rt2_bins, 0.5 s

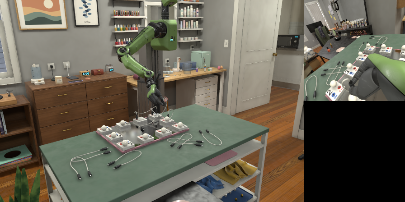R 450 -573 978, 73 13 -67, 12 -99 -7, 0, tips 13 37 124, 16 59 125, 6 44 66, -10 42 59. Base. Camera 1286 -1674 1415, -61 73 -29, 77 64 -2

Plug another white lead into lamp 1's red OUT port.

0 128 127 103 138 131 95 255 128 128 128 128 127 127 128 128 128 128 128 128 128 128 128
